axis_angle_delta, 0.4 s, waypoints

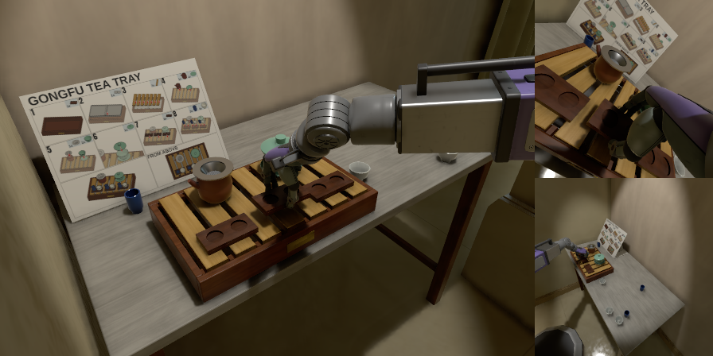R 644 311 111, 0 0 -100, 99 -14 0, 49, tips 15 14 122, 24 78 123, 6 78 123, -7 29 65, -17 31 57. Base. Camera 202 715 575, 62 -53 -58, -66 -75 -3

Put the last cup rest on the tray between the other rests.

position: 0.0 0.0 -1.3; rotation: 0.95 -0.01 0.30 0.2; gripper: 3.4; thumb: 0.0 1.5 -0.3; index: -0.1 -0.8 -0.1; middle: -0.1 -0.8 -0.2; ring: 0.0 0.0 0.0; little: 0.0 0.0 0.1
base: 0.0 0.0 0.0
